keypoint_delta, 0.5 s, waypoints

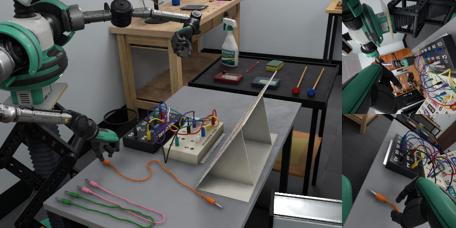R -272 688 1044, -6 100 3, 69 2 72, 9, tips 15 30 124, 15 64 126, 6 44 74, -10 40 66, -21 39 60. L 26 476 1451, 24 43 -87, 96 1 27, 8, tips 15 -30 124, 15 -63 125, 6 -43 74, -10 -40 66, -22 -39 59. Base. Camera 1550, -3 46 89, 100 7 0

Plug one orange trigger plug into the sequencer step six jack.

R485539537505500502497500497t500500500i499500500m500500499r500500499l499500500 L500500500504500501496500499t500500500i500500501m500500500r500500499l501499499 B500500500
